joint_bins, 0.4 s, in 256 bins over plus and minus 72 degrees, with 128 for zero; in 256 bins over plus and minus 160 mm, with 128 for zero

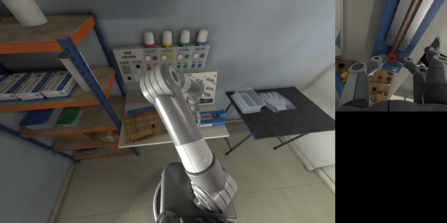R joints -44 46 -56 114 36 58 97, 549 0 943, -1 0 -100, -89 -45 1, 23, tips 0 -23 175, 30 95 176, 0 23 178, -30 96 176. Torso joints 821. Base. Camera 15 160 1683, 61 1 -79, 2 -100 0

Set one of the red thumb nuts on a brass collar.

141 117 146 129 114 115 72 48 128 127 128 128 138 123 128 130 128 128 138 123 128 128 128 128
